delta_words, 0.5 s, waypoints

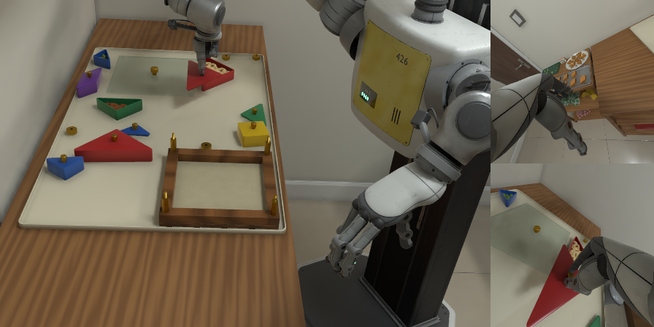R -76 705 1467, -1 100 0, 3 0 100, 1, tips 17 38 134, 17 63 135, 7 49 67, -11 46 60. L 220 576 630, 0 100 0, 90 0 43, 104, tips 9 10 133, 25 -112 135, 6 -113 135, -11 -113 131. Base. Camera 810, 3 57 82, 100 -6 0

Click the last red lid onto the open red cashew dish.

R right 25 down 4 away 109 tipaway 1 cw 1 tipleft 1 close 1t500514495i502487495m500500500r500499501 L away 1 tipaway 0 B500500500
